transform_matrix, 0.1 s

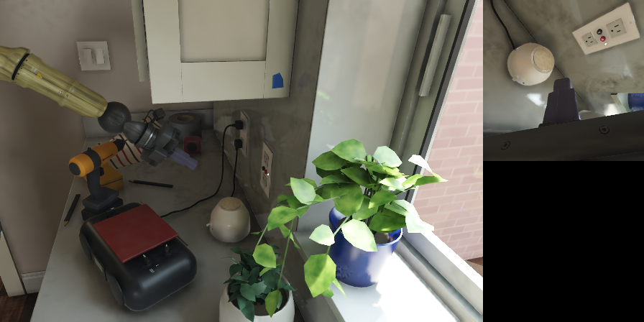R 615 -333 245, 66 -45 -60, 30 -58 76, 0. Camera 137 -999 694, 62 62 -47, 72 -69 4
matrix: 0.691 0.296 0.659 0.615 0.678 -0.582 -0.449 -0.333 0.251 0.757 -0.603 0.245; gripper: 0.000

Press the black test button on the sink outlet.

matrix: 0.606 0.269 0.748 0.655 0.762 -0.463 -0.452 -0.360 0.225 0.844 -0.486 0.241; gripper: 0.001
